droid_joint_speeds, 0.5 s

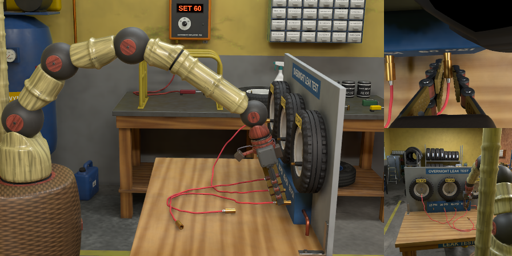R joints 25 35 31 57 3 38 -7, 771 -333 62, 30 -11 -95, -34 -94 0, 15. Torso joints 74. Camera 17 -1687 657, 32 92 -24, 95 -32 1

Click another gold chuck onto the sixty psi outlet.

[0.00, 0.00, 0.00, 0.00, 0.00, 0.00, 0.00, 0.77, 0.000]
